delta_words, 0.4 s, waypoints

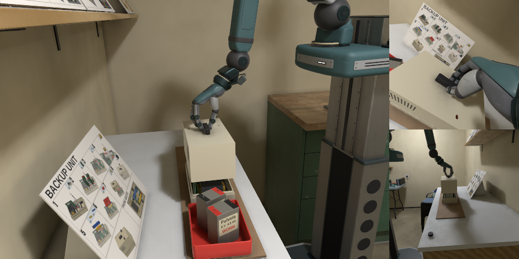R 20 346 970, -1 98 -18, -99 -3 -10, 11, tips 15 34 124, 21 60 126, 4 60 125. Camera 587, -2 35 94, 100 5 0

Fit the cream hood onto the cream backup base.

R right 1 down 28 away 1 tipaway 0 close 11t502519493i499486495m500494497
